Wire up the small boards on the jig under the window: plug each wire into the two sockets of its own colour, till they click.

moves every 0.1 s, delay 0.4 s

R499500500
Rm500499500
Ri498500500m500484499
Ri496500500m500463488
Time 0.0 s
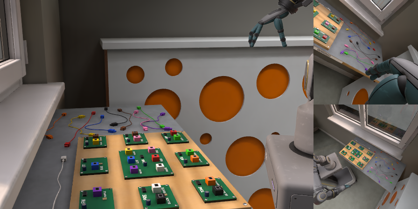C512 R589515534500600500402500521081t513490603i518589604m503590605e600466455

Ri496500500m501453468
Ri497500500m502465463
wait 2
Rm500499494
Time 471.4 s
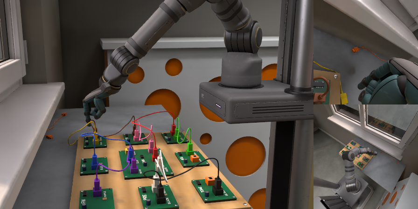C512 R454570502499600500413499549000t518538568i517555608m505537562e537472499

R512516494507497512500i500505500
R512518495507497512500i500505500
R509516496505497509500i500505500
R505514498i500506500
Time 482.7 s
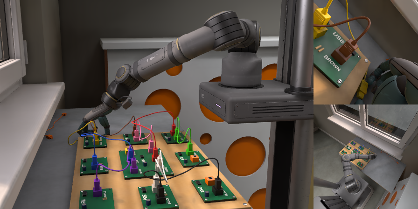C512 R453584502499600500401499484018t514518590i514561591m505537563e544504482

Rt500501499i500496499m500500498
Rt500504498i501494498m500500497
Rm500500497
Rt501504499i501496499m500500497
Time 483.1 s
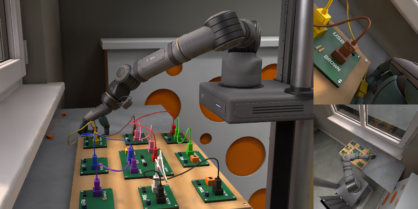C512 R453584502499600500401499484014t514521590i514557591m505537563e544504482

Rt501501501i500499501m500500497
hold
Rt500501500i500499500m500500498
Rt500502500i500498500m500500499
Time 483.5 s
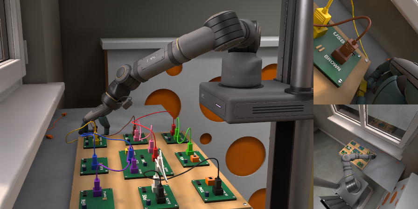C512 R453585502499600500401499484010t514523589i515553590m505537560e544504482

R499500501500499500500t500501500m500500501
R499499503500498500500i500499500
R498497506500495500500m500500502
R497497510500492500500m500500502
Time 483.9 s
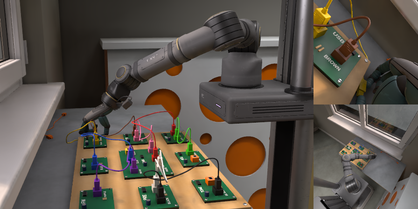C512 R453584502499600500401499484008t514524590i515553591m505537556e544504482

R496497513500488500500m500500502e487507506
R496498514500487500500t500499500i500503500e485508507
R496499513499488500500m500500502e487509506
R497499509499491500500t500498500i500503500e490504505
Rm500500503e494503503
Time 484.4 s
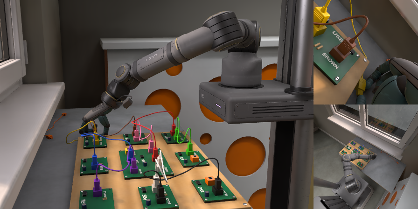C512 R453584503499600500402499481008t514524590i515552591m505537558e543504482

R499500502500498500500m500500502
R500499501
hold
hold
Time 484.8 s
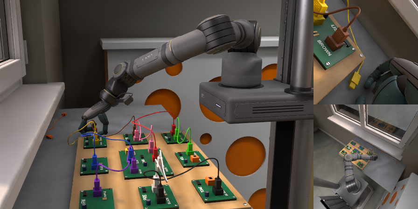C512 R452584507499600500405499469010t514523590i515555591m505536561e539506484

R501500499497501501500t499497500i499503500
R502499496493502503500t499492501i499509500
R503499493488504506500t499491501i499509500
R504498491484506509500t499494500
R504498490482507510500
